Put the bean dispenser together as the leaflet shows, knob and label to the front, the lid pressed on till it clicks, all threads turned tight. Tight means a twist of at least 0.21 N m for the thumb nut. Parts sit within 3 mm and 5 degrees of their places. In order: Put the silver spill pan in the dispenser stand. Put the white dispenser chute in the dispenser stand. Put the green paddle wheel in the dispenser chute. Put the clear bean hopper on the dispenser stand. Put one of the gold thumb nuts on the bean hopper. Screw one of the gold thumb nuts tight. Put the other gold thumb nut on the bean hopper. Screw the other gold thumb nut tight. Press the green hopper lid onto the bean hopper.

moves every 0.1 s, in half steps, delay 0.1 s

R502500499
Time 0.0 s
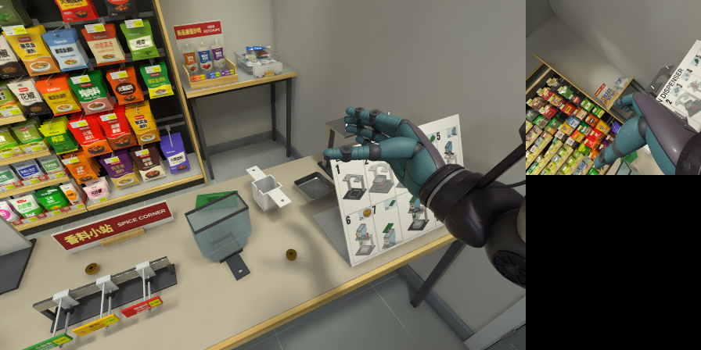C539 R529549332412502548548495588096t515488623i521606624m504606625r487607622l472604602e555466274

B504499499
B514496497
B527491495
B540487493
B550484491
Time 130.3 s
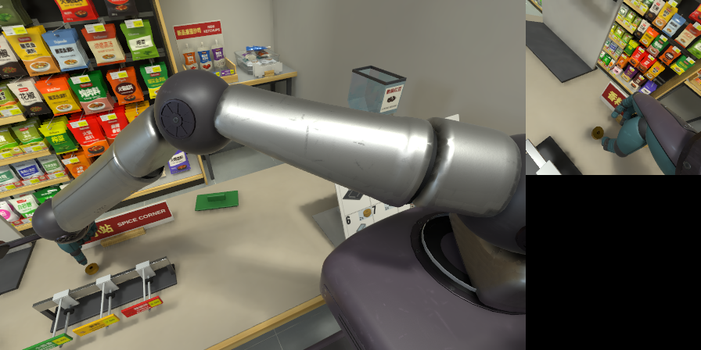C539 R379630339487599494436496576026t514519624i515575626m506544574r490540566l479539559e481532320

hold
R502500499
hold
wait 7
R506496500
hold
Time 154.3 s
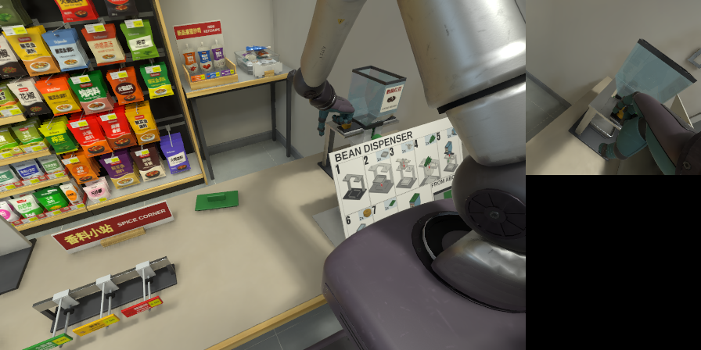C539 R551598425504598519585486552043t515507625i516587625m506544574r490540566l479539560e536481345

R522500498
R521500494i497503500
R520498490
R519498488i497499500
R519500486i497497500
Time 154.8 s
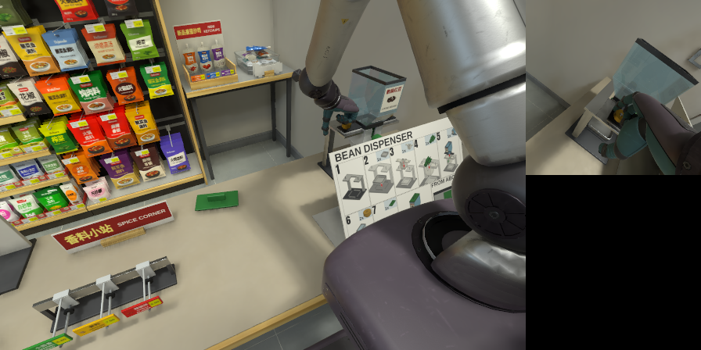C539 R554598425504598519584486552045t515507625i516592625m506544574r490540566l479539560e536481345

R518500484i497496500
R513500481i496494499
R512500478i496493499
R510500476i496492499
R507498475i496490500
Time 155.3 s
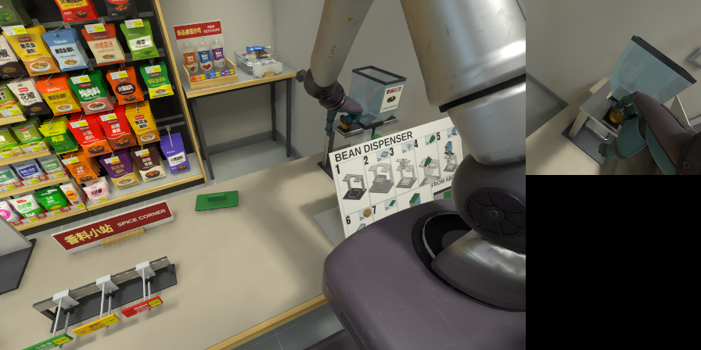C539 R556598424504598519584486552046t515507625i516593625m506544574r490540566l479539560e536480344

R501498483i499490501
Ri501489501
Ri502489501
hold
Ri502491501
Ri503491500
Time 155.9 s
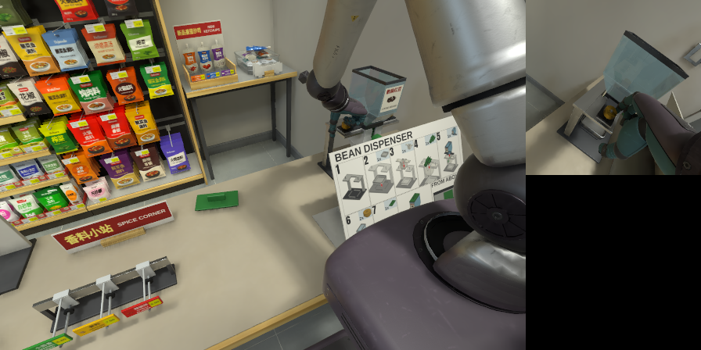C539 R558598421505598519585486551043t515507625i512587625m506544574r490540566l479539560e536479343

R499498496499498502500t500507500i503496501
R511494495493496510500t500511500i503499500
R521490500489496518500
R527490528t500501500i502494501
R526494546t500508499i501484500m500500498r500500498l500500498
R518498541t501523495i502470496m500500497r500500497l501500497
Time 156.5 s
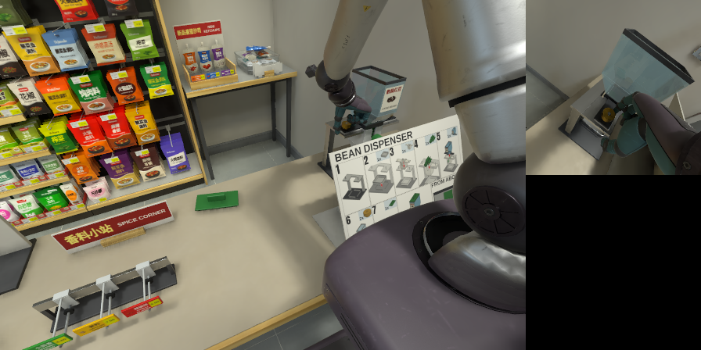C539 R560597422497599515585494552033t515516625i515584626m506544574r490540566l479539560e542477343

Rt500498500i500499500m500500499r500500499l500500499
R504498505t499495501i499502500m500500502r500500502l500500501
Rt499490502i499506501m500500502r500500502
Rt500498500r500500502
hold
Ri500499500
hold
